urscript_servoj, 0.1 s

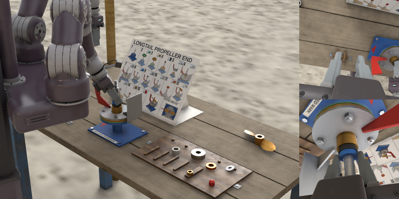R joints -60 41 49 60 -57 35 -55, 380 152 144, 49 -13 -86, 27 96 0, 34. L joints 33 31 5 103 0 40 -18, 399 414 307, 0 0 -100, 26 -96 0, 30. Torso joints 857. Base. Camera -368 -1420 945, 45 79 -42, 87 -50 0
servoj([-1.0491, 0.7158, 0.8604, 1.0530, -0.9983, 0.6158, -0.9565]) # right
rq_move(163) # right
servoj([0.5828, 0.5484, 0.0874, 1.8009, 0.0006, 0.7022, -0.3179]) # left
rq_move(173) # left
set_torso([0.857])
set_base([0.000, 0.000, 0.0000])

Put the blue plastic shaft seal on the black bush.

servoj([-1.0404, 0.7303, 0.8639, 1.0445, -1.0089, 0.5975, -0.9595]) # right
rq_move(190) # right
servoj([0.5816, 0.5502, 0.0856, 1.7969, 0.0000, 0.7068, -0.3162]) # left
set_base([0.000, 0.000, -0.0001])
